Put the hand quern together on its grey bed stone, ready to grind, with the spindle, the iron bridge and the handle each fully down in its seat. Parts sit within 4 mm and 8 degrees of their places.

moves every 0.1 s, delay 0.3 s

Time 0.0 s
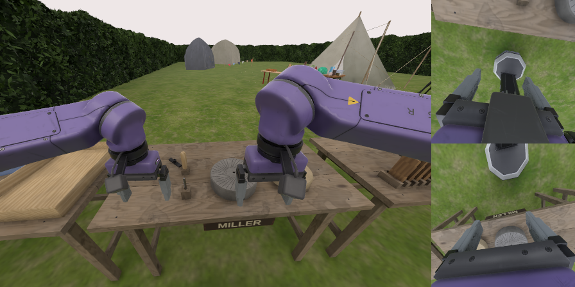C532 R526569302500600500400500497094e602528268 L456579313500600500600500503094e391531260

hold
B500500496
B500500485
B500500470
R502500500 B500500454
L503500500 B500500442
B500500432
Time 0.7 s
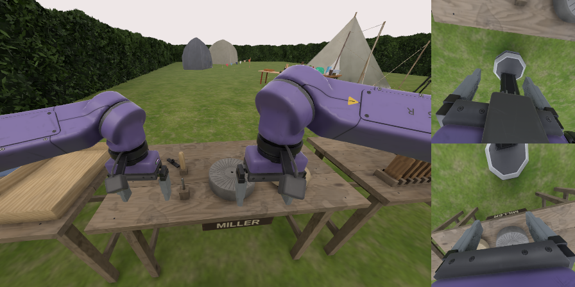C532 R526569302500600500400500497094e601528269 L456579313500600500600500503094e391531259

B500500426
B500500423
R500500499 L500499500 B500500424
B500500427
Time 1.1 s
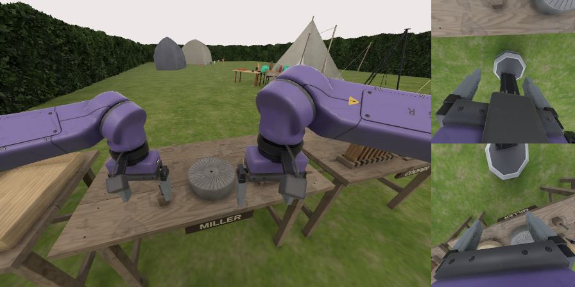C532 R527569302500600500400500497094e600528270 L456579313500600500600500503094e390531257

B500500434
B500500444
B500500456
B500500470
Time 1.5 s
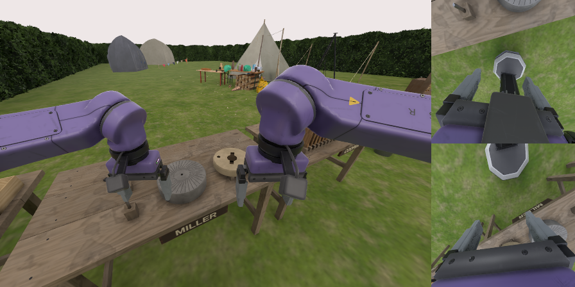C532 R527569302500600500400500497094e600528270 L456579313500600500600500503094e390531257

L498500500 B500500486
R498500500 L498500499 B506500499
B517500507
B532500512
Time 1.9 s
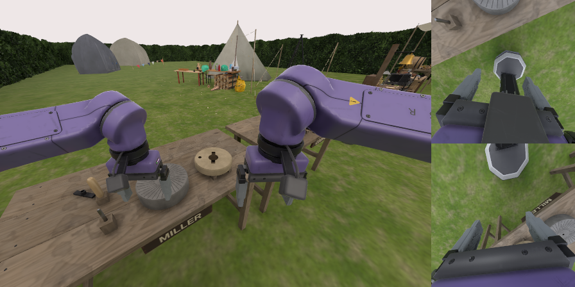C532 R527569302500600500400500497094e601528268 L456579313500600500600500503094e391531259

B545501516
B556501519
B562501520
L499501501 B564501519
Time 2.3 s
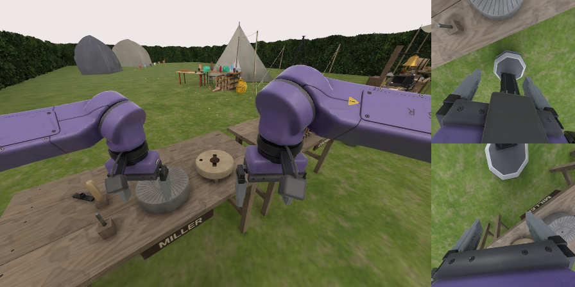C532 R526569302500600500400500497094e602528267 L456579313500600501600500503094e392531260

B562501520
B556501518
R500499499 B546501515
B534501511
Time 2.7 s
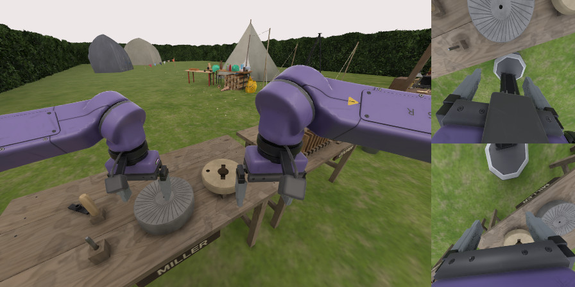C532 R526569302500600500400500497094e602528263 L456579313500600500600500503094e392531257

B520500506
hold
hold
hold
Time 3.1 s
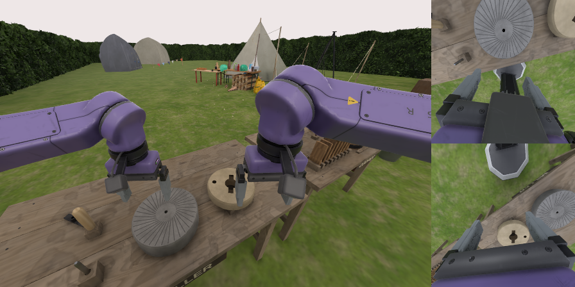C532 R526569302500600499400500497094e602528265 L456579312500600499600500503094e391531258

hold
hold
R501506512500510500500 L504504507500499500500
R502511520500520500500 L510507511500497500500
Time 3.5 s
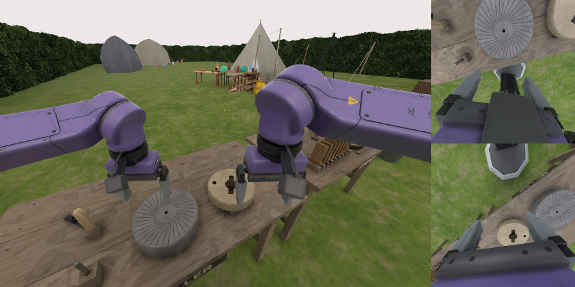C532 R526569302500600500400500497094e601528269 L456579313500600500600500503094e391531261

R504518532500533500500 L519512518500495500500
R505523542500540500500 L525516526500494500500
R505526547500545500500 L529520532500493500500
R505526548500547500500 L530522534500492500500
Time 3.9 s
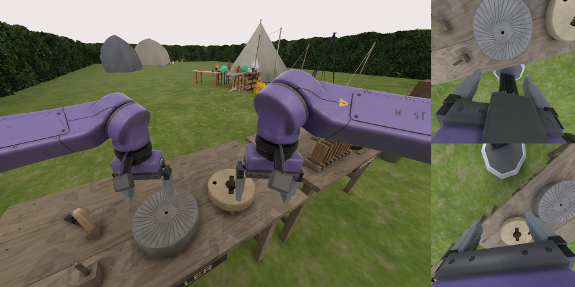C532 R527571307500600500401500512094e601529269 L458581315500600500600500505094e393531262

R505526547501547500500 L531523534500491500500
R505526547501547500500 L532522534501491499500
R505526548501547500500 L533522535501491499500
R506526548501548500500 L533522536501491499500
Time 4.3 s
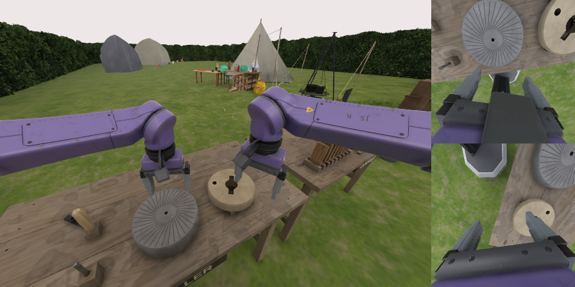C532 R528580322500600499422501563094e598531275 L468588326499600499599501514094e402530271

R505526548501547500500 L532523536500491500500
R505526547501547500500 L532523536501491500500
R505526547501547500500 L532522535501491500500
R505526547501547500500 L533522535501491499500
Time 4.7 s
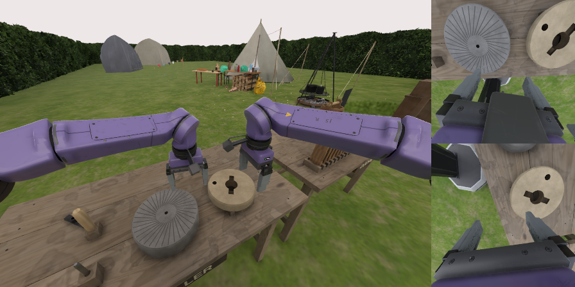C532 R531589339500600499470501595094e593534283 L480596338500600499597500525094e414533283

R505526548501547500500 L532522535501491499500
R506526548501547500500 L532524535501491500500
R506527547501547500500 L529527532501492500500
R505528545501546500500 L525530527501493500500
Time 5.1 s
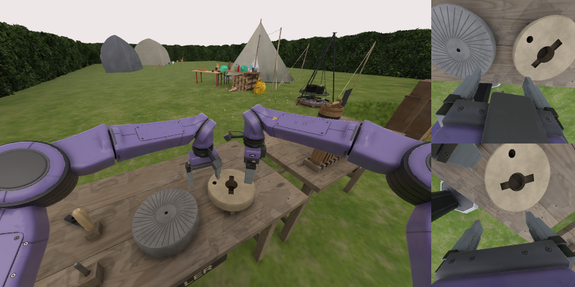C532 R532599356500600499527501596094e587539291 L491604351500600499593501536094e429540292

R504533540501541500500 L518532520501495500500
R503537533501533500500 L512533515
R502542522501520500500 L507534509
R501543514 L504533504
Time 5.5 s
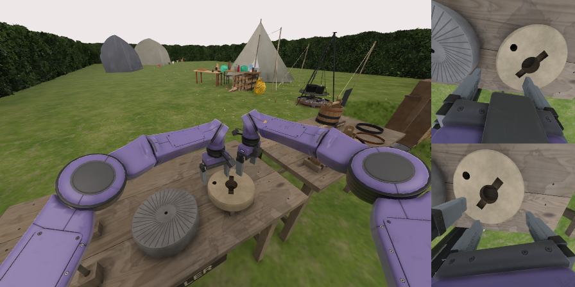C532 R534609373500600499576501566094e577548299 L501613361500600499590501545094e445550298

R500538506 L501529501
R500530502 L500522500
R500518500 L499512500
L500505500
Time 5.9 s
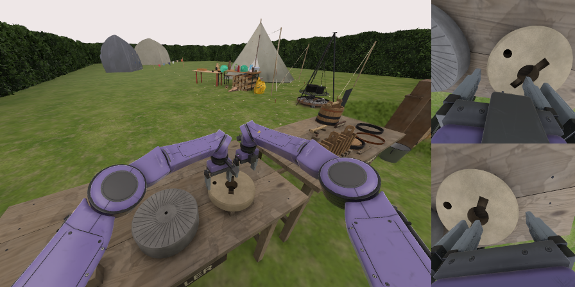C532 R536624380500600499589500546094e571558305 L504625364499600499589501546094e451559301

hold
hold
hold
hold
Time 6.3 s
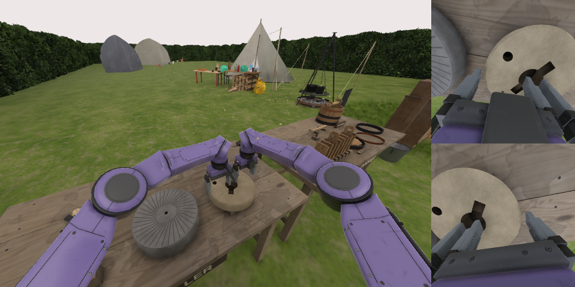C532 R536630381500600500589500546094e571562306 L504630364500600500589500546094e450562302

R499506499 L499506499
R499513498 L499513498500500499500
R499519498 L499519498
R499520499 L500520499
R500523500 L500523499
R500524500 L500525499
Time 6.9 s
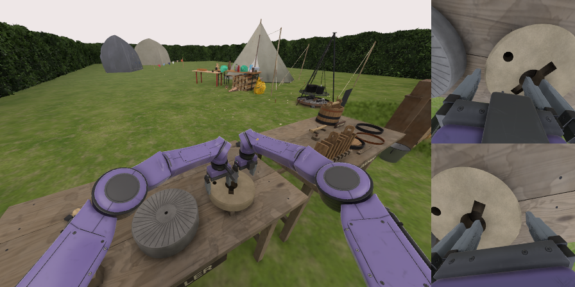C532 R535632381500600500589500546094e571563306 L504632364500600500589500546094e450562302

R500522500 L500522499
R500516500 L500517500
R500509500 L500509500
hold
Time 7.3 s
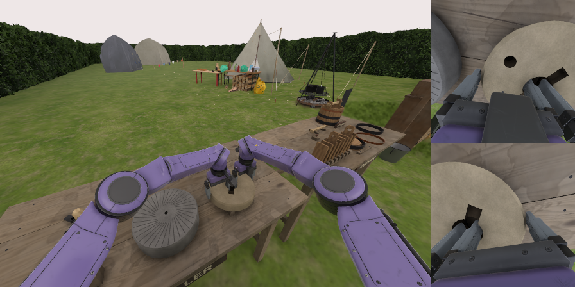C532 R535640380500600500589500546094e571567307 L504640364500600500589500546094e449566303

R500500499
hold
R500500500500500500460 L500499500500500500460
R500500500500500500460 L500500500500500500460
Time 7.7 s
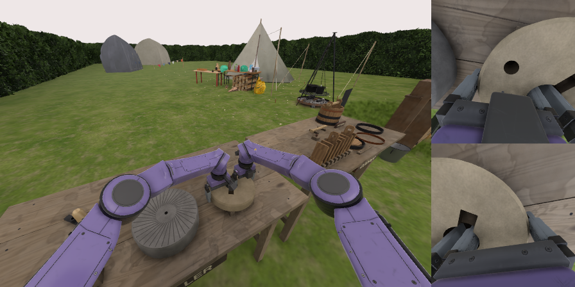C532 R535644380500600500589500546094e571569307 L504644364500600500589500546094e449569303

R499500500500500500460 L500500500500500500490
R499500500500500500490 L500500500500500500490
R499500500500500500490 L500500500500500500490
R499500500500500500490
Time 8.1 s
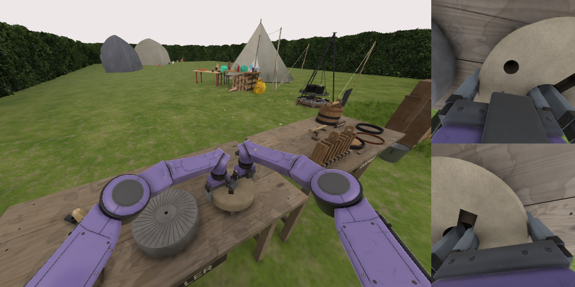C532 R535644380500600500589500546090e571569307 L504644364501600500589500546090e449569303

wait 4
R499495500 L500495500
R499490500 L500490500e501491498
R499482500 L500482500
R499472499 L500472500
R497458497 L498459497
R492449492 L493449492
R480444485 L481445485
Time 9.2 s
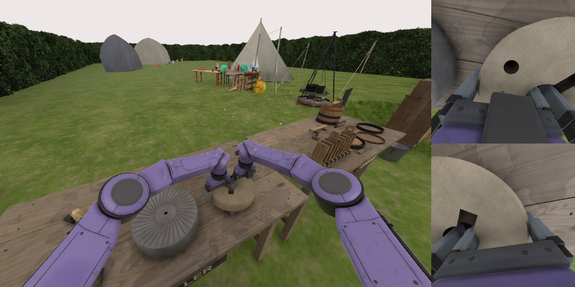C532 R535644379500600499589501546090e571568306 L504644363500600499589500546090e449567302

R468452480e494473494 L469453480
R456467475e490479495 L457468475
R449481471e487485497 L450481470
R446489469e485490498 L447489468
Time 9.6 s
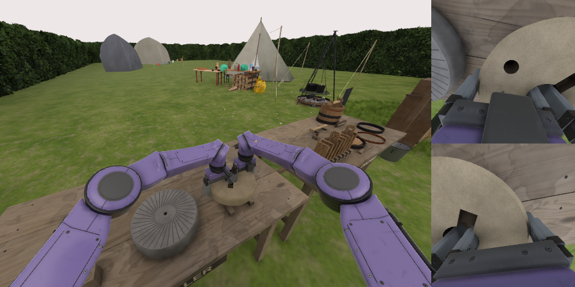C532 R533632378500600498589500546090e570562304 L501632362500600500589500546090e445559300

R446490468e482491499 L448489467
R447490468e480493498 L449490467
R448490468e477493498 L450489467
R448491468e474495498 L449490467
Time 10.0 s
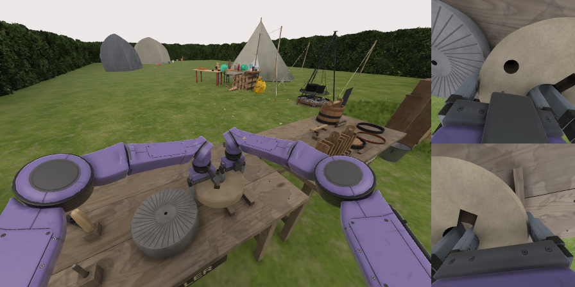C532 R517626370501600498589500546090e566556303 L485626353501600501589499546090e426549295

R448491469e473496497 L449490468
R448491469502500501500e470498497 L449491468
R449491470e468499496 L450490468
R451491470e468500495 L453490469
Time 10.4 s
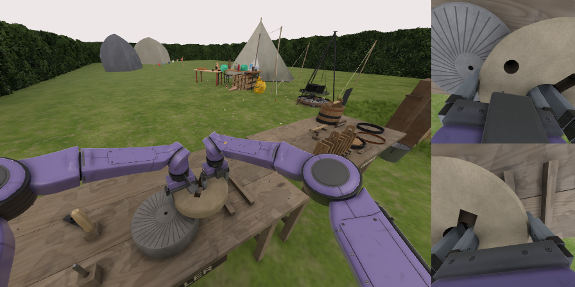C532 R498625360501600499589500546090e558555303 L466626343501600500589499546090e408545287

R455492472e469501494 L457490471
R463493477e473502494 L465492475
R472496482e478503495 L474495480
R484499488502500501500e486502497 L485498487
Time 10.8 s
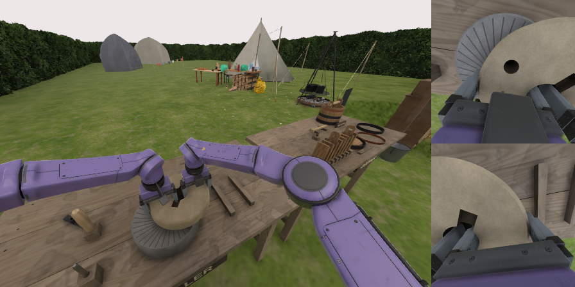C532 R479625350501600499589500546090e547556301 L448626334501600500589499546090e392545275

R493502493e493502499 L494501492
R499500496e497500500 L500499495
Re500499501
hold
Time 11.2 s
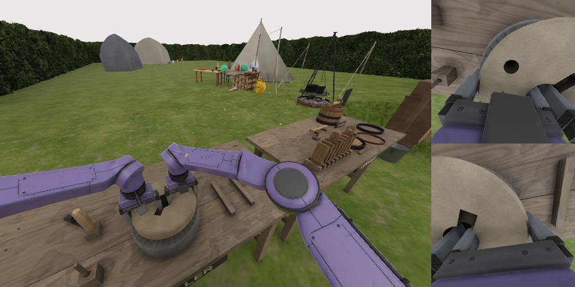C532 R468627344501600499589500546090e539558300 L437627327501600500589499546090e384548266

hold
hold
R502495497 L503495496
R502498496e500498501 L503498495
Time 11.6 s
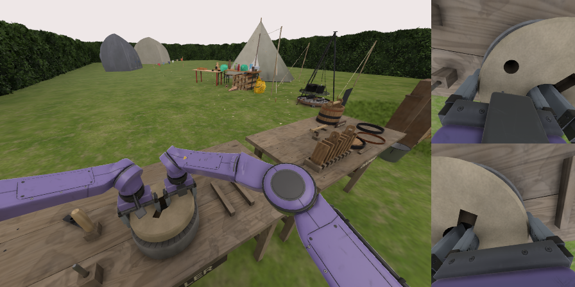C532 R467629343500600499589500546090e538559300 L436629327500600500589500546090e383548265

R502501495e501499501 L504500494
R502500495 L503500494
R502499496 L503499495
R502498497 L503498496
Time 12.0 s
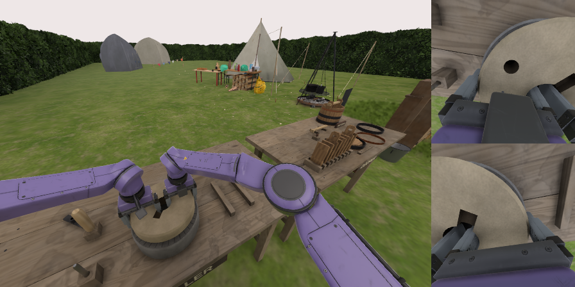C532 R467630343500600499589500546090e539559300 L436630327500600500589500546090e383549266

R501497497 L503497496
R501496497 L502496496
R501496497 L502496496
hold
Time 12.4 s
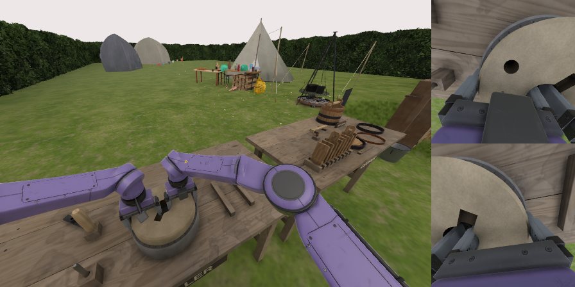C532 R468633343500600499589500546090e539560301 L436633326500600500589500546090e383549267

hold
R501492498 L501492498500500500500
hold
hold
hold
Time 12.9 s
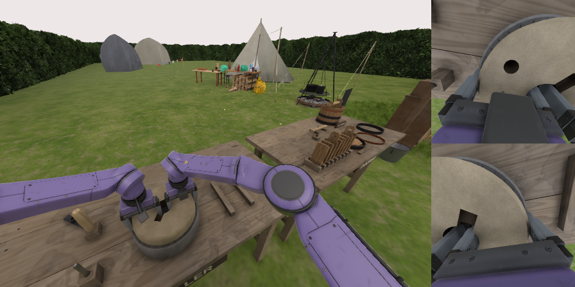C532 R468633343500600500589500546090e539560301 L436633327501600500589499546090e383550267

R501491497
hold
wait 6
R501498497500500500510 L501498497500500500510
hold
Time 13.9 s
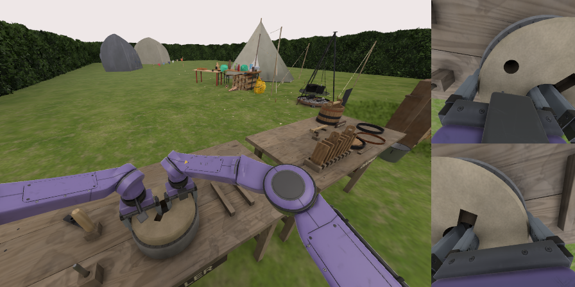C532 R468633343500600500589500546090e539560301 L436633326501600500589499546090e383550267

R502499496 L501497496
R501495499 L501494498
R500486501500500500500 L500486499
R501470500501500500500 L501470499499500501500
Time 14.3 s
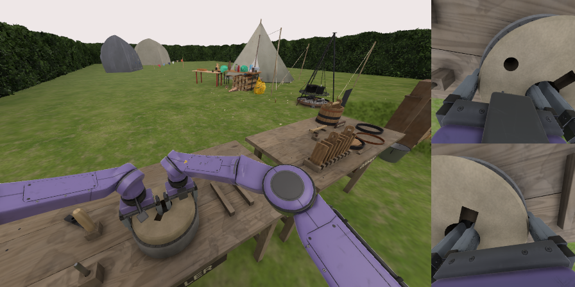C532 R467632344500600500589500546094e538560303 L436632327501600501589499546094e382550269

R503456498 L499457497
R515452496 L489454494500498501500
R530458496 L475460489500496500500
R546471495 L460474481500494500500
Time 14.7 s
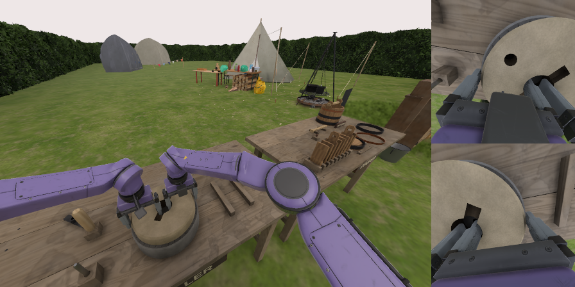C532 R467625343500600500589500546094e539558301 L436626326500600500589500546094e382548266

R556483494 L453487474499492500460e471526456
R562491493 L452497465499491500460e467548454
R564494493 L455500458499491501460e468570455
R565494493 L462501452499491501486e474588456
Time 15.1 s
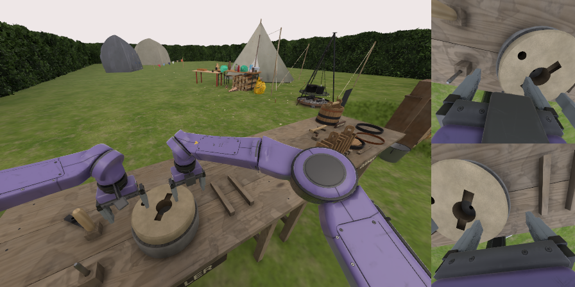C532 R478612342500600501589500546094e548548300 L426612322500600501587499550094e378547257

R564494493 L469501448499491501500e486593459
R563494493 L478504447499491501500e498580461
R560495493 L483508448499491501500e506556458
R549496494 L489513461499493501500e507531463
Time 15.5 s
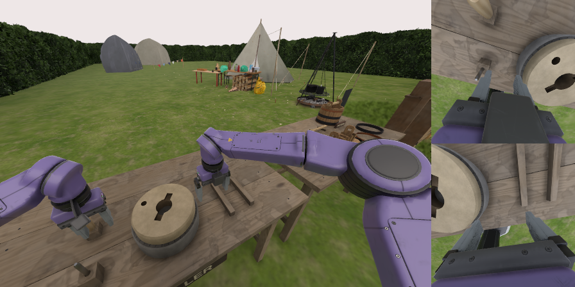C532 R501609340499600501589500546094e570542298 L411612308501600501581499559050e367569240

R536497495 L494517476e506514473
R520499498 L497514490
R509500501
hold
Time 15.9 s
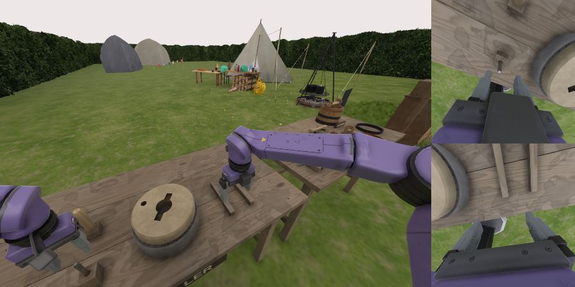C532 R520607337499600501589500546094e588541291 L405615292501600501575499566050e367593226

R501500500
hold
hold
hold
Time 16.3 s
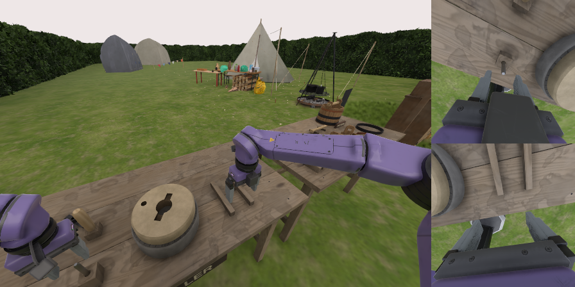C532 R524607337500600501589500546094e592541289 L405618290500600500575500567050e368595222

L499508501499500500478
L498517502e501499496
L498525502e501499491
L499527501e502499491
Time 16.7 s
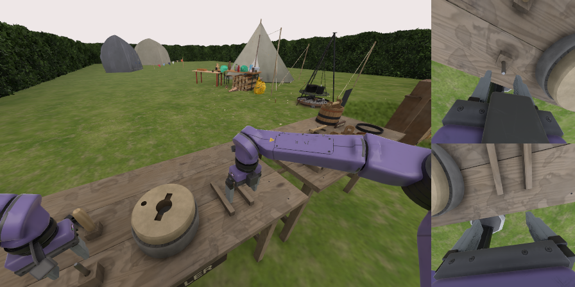C532 R524607337500600501589500546094e592541289 L405618290500600500575500567050e368595222

L500523500e502501492
L500516500
L500508500
L500503500
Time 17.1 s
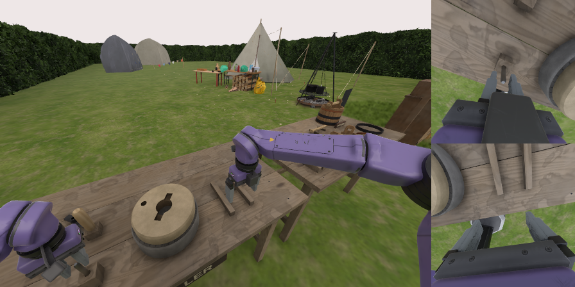C532 R524607337500600501589500546094e592541289 L404626291500600499575501567028e368594220

hold
hold
L500500500500500501472
hold
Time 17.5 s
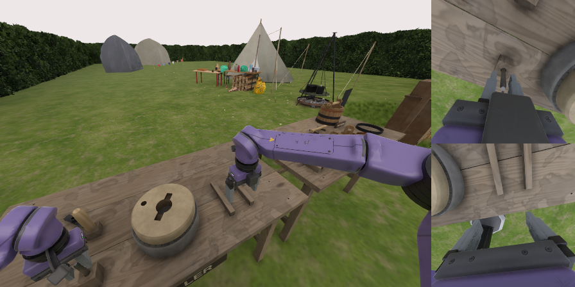C532 R524607337500600501589500546094e592541289 L404629291500600499575500567028e368595218

hold
hold
hold
hold
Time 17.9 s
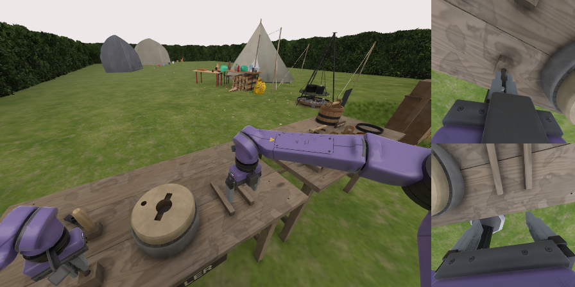C532 R524607337500600501589500546094e592541289 L404630291499600499575501567011e368595218

L500489500
L500478500501500499500
L500466500
L500459500
L501453502
L502449507
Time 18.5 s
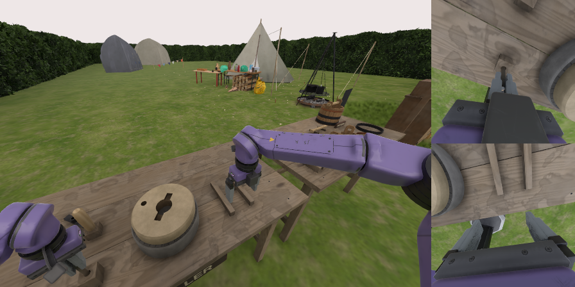C532 R524607337500600500589500546094e592541289 L404625291500600500575500567011e368594219

L506448517
L511451528
L517460540
L523472548
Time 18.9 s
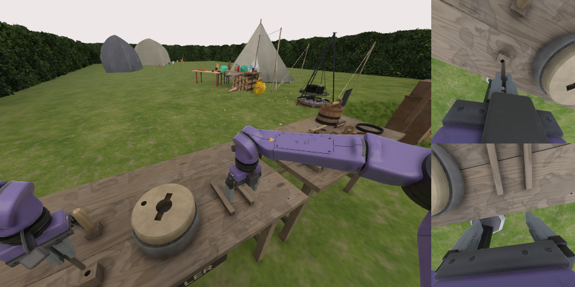C532 R524607337500600501589500546094e592541289 L404608292500600500575500567011e366588224

L529485552
L535494552
L540499549e519474551
L545500545e523479551
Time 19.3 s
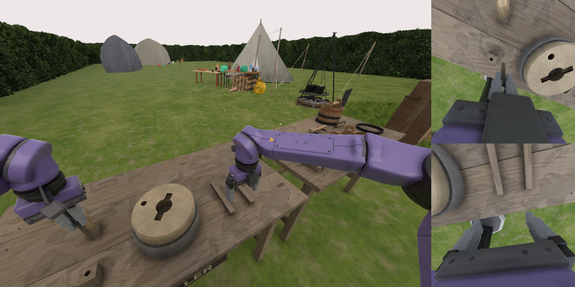C532 R524607337500600501589500546094e592540289 L411594306500600499575500567011e366572240

L549501540
L553501536
L555501530
L555502524
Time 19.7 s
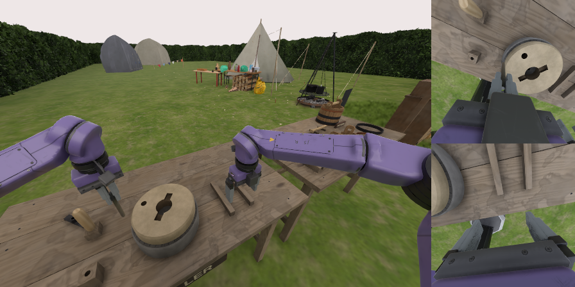C532 R524607337500600501589500546094e592540289 L425593323500600499575501567011e373561259

L545509517
L533517511
L517526505
L506530502
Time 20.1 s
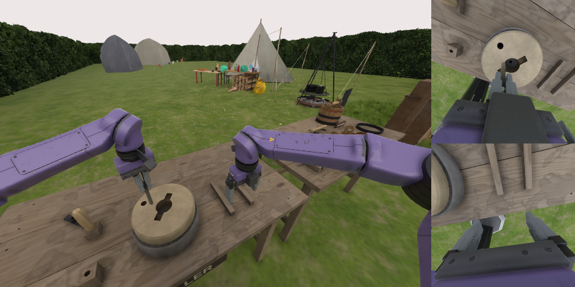C532 R524607337500600501589500546094e592540289 L445594334500600500575501567011e384555275

L500530500
L500526500
L500516499
hold
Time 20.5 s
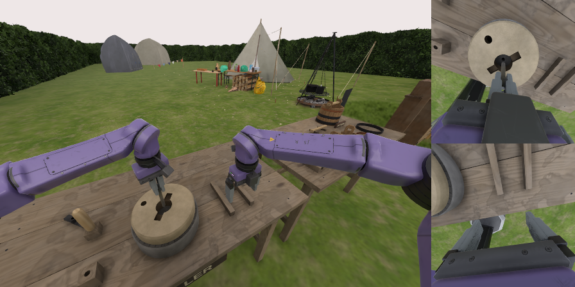C532 R524607337500600501589500546094e592540289 L451603336500600500575500567011e389557281

hold
hold
L500504499
L500509499
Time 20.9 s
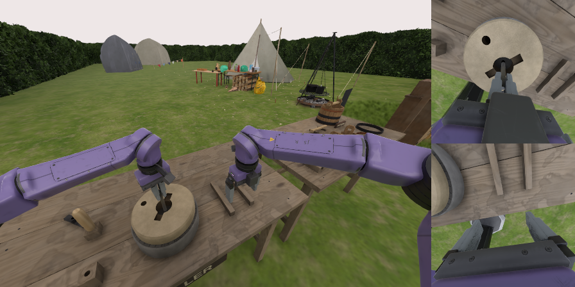C532 R524607337500600501589500546094e592540289 L451608336500600500574500567011e388560281

L500512499e498508501
L500511500e498508501
L500512500e499508502
L501514500
L501518500
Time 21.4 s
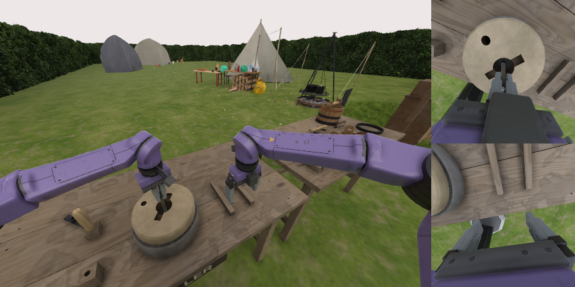C532 R524607337500600501589500546094e592541289 L451611335500600500575500567011e387562281

L500520500
L499521500
L500520499
L500515499
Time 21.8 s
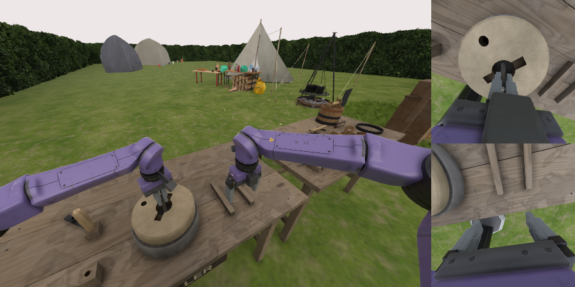C532 R524607337500600501589500546094e592541289 L451616336500600500575500567011e387565282

L500510499
L500506500
L500504500
L500503500
